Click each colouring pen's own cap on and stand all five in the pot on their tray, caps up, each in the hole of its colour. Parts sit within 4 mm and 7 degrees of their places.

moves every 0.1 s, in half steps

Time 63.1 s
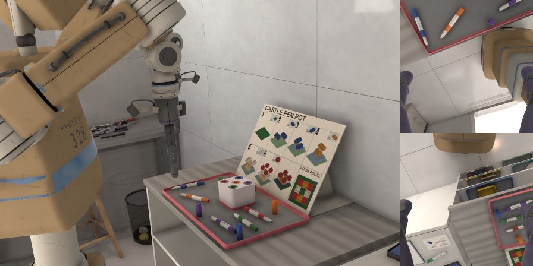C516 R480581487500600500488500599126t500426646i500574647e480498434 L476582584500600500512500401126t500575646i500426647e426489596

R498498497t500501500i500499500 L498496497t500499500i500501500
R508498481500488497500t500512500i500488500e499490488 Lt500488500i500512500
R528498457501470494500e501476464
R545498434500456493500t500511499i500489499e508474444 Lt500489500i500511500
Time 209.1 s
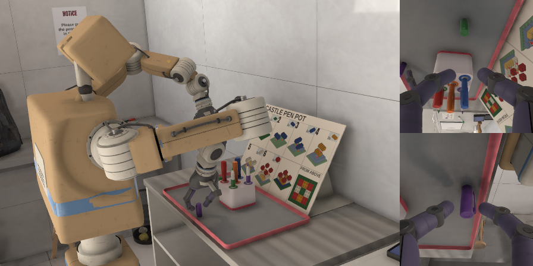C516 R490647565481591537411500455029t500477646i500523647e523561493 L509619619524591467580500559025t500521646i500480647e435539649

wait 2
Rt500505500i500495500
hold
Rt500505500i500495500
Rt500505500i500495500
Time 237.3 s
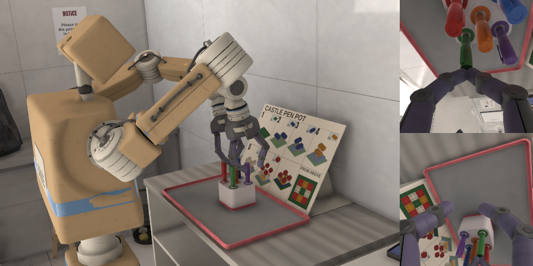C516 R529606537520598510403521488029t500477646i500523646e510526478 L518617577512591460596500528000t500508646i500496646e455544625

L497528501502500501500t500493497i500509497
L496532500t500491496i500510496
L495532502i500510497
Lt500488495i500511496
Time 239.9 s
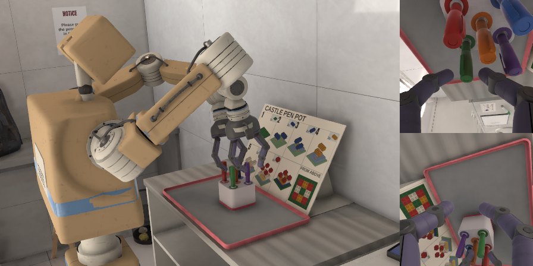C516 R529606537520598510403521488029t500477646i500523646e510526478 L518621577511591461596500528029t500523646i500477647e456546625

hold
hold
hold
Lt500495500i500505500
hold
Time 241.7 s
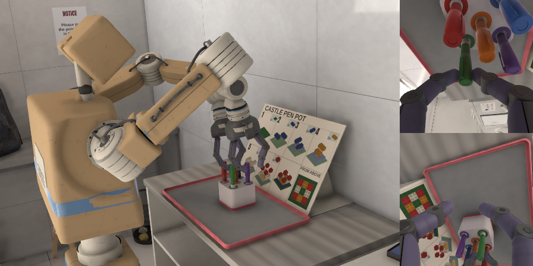C516 R529606537520598510403521488029t500477646i500523646e510526478 L518620577511591461596500528011t500514646i500485646e456546624

hold
Lt500496499
hold
hold
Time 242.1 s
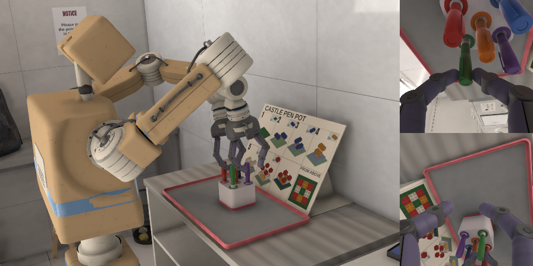C516 R529606537520598510403521488029t500477646i500523646e510526478 L518620577511591461596500528012t500514646i500485646e456546624

hold
L497504501
L497510501
L498508499
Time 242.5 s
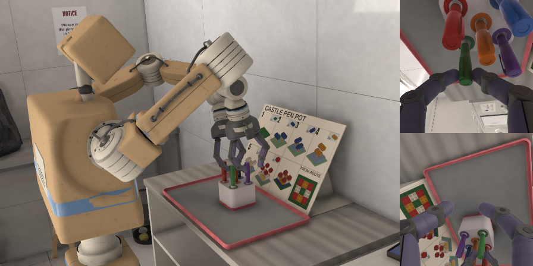C516 R529606537520598510403521488029t500477646i500523646e510526478 L518621578511591461596500528012t500514646i500485646e456547625

hold
L496498500
hold
Lt500497499i500505499
Lt500499500i500502500
Lt500501500i500499500
Lt500503500i500497500
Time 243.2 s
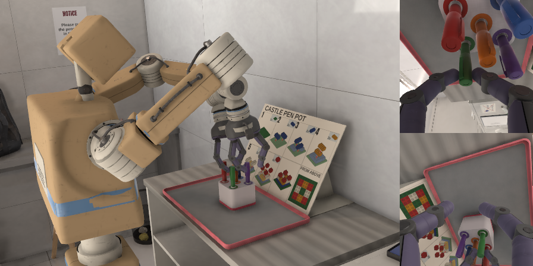C516 R529606537520598510403521488029t500477646i500523646e510526478 L518622577511591461596500528014t500515647i500484647e456547625

Lt500505500i500495500
Lt500509500i500492500
Lt500507500i500495500
hold
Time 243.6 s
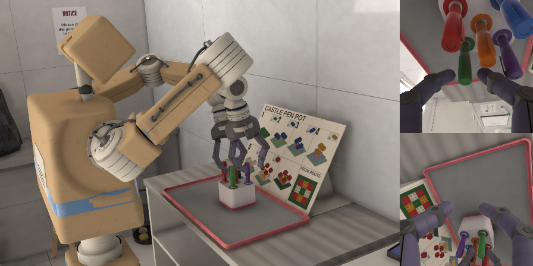C516 R529606537520598510403521488029t500477646i500523646e510526478 L518622577511591461596500528028t500523647i500478647e456547625

hold
hold
L497496501t500499500
L497482501
L494464504
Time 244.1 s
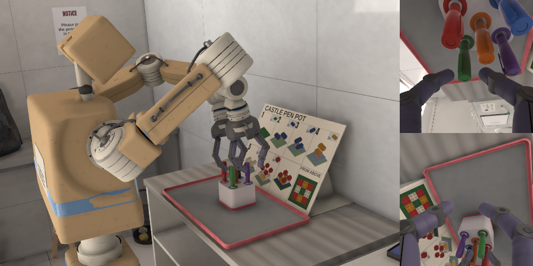C516 R529606537520598510403521488029t500477646i500523646e510526478 L518620578511591461596500528029t500523647i500478647e456547624

L479452516
L460448532
L446452547e457464552
L438458554
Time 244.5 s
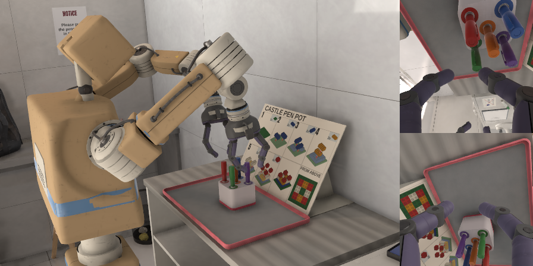C516 R529606537519598510403521488029t500477646i500523646e510526478 L510610585512591461596500529029t500523647i500477647e449539632

L434464557
L435464555
L443470548
L456476536
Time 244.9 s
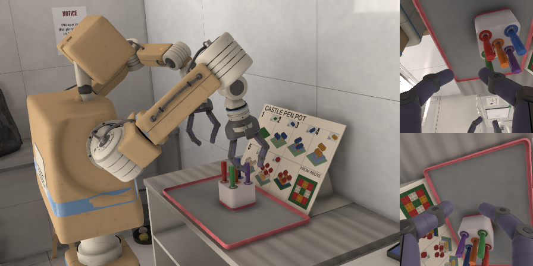C516 R529606537520598510403521488029t500477646i500523646e510526478 L497603596512591461596499529029t500523647i500477647e437535645

L475486519
hold
hold
hold
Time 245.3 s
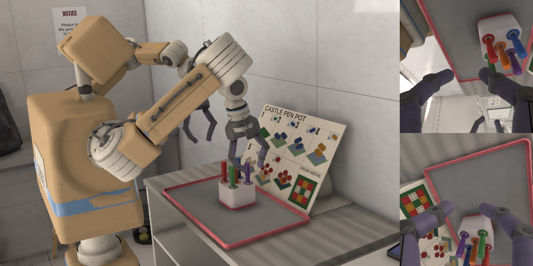C516 R529606537520598510403521488029t500477646i500523646e510526478 L496602598511591461596500528029t500523647i500477647e434534647

hold
hold
hold
hold
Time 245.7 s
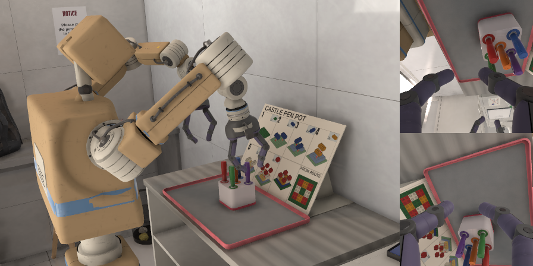C516 R529606537520598510403521488029t500477646i500523646e510526478 L496602598511591461596500528029t500523647i500477647e434534647

hold
hold
hold
hold
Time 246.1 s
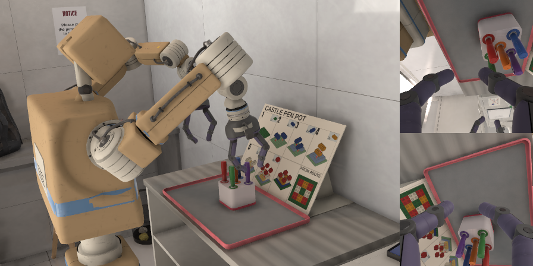C516 R529606537520598510403521488029t500477646i500523646e510526478 L496602598511591461596500528029t500523647i500477647e434534647

done
